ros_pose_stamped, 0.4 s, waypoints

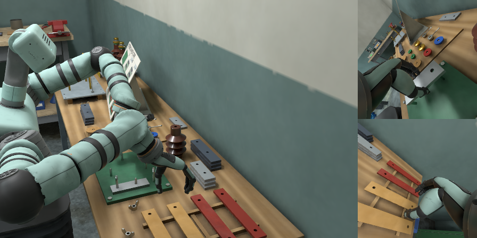R 451 -386 951, -1 0 -100, 97 -26 -1, 53, tips 13 7 105, 18 72 105, 3 72 105. L 441 49 881, 1 3 -100, 0 -100 -3, 34, tips 13 -15 105, 18 -61 105, 3 -61 105. Base. Camera 169 -1143 1493, 34 85 -40, 93 -37 -2
right_pose: {position: {x: 0.4505, y: -0.3862, z: 0.9510}, orientation: {x: -0.794, y: -0.608, z: 0.002, w: 0.003}}
right_gripper: {position: 0.0529}
right_thumb: {thumb_x: 0.0128, thumb_y: 0.0068, thumb_z: 0.1048}
right_index: {index_x: 0.0178, index_y: 0.0725, index_z: 0.1051}
right_middle: {middle_x: 0.0035, middle_y: 0.0721, middle_z: 0.1051}
left_pose: {position: {x: 0.4411, y: 0.0492, z: 0.8808}, orientation: {x: -1.000, y: 0.002, z: -0.005, w: 0.014}}
left_gripper: {position: 0.0337}
left_thumb: {thumb_x: 0.0130, thumb_y: -0.0149, thumb_z: 0.1046}
left_index: {index_x: 0.0185, index_y: -0.0609, index_z: 0.1051}
left_middle: {middle_x: 0.0030, middle_y: -0.0615, middle_z: 0.1050}
base: {forward: 0.0000, left: 0.0000, turn_left: 0.000}

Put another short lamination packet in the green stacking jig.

right_pose: {position: {x: 0.4504, y: -0.3861, z: 0.9511}, orientation: {x: -0.794, y: -0.608, z: 0.002, w: 0.002}}
right_gripper: {position: 0.0531}
right_thumb: {thumb_x: 0.0129, thumb_y: 0.0058, thumb_z: 0.1048}
right_index: {index_x: 0.0177, index_y: 0.0727, index_z: 0.1054}
right_middle: {middle_x: 0.0035, middle_y: 0.0720, middle_z: 0.1051}
left_pose: {position: {x: 0.4399, y: 0.0512, z: 0.8774}, orientation: {x: -1.000, y: 0.001, z: -0.003, w: 0.010}}
left_gripper: {position: 0.0187}
left_thumb: {thumb_x: 0.0151, thumb_y: -0.0410, thumb_z: 0.0974}
left_index: {index_x: 0.0176, index_y: -0.0438, index_z: 0.1002}
left_middle: {middle_x: 0.0033, middle_y: -0.0523, middle_z: 0.1021}
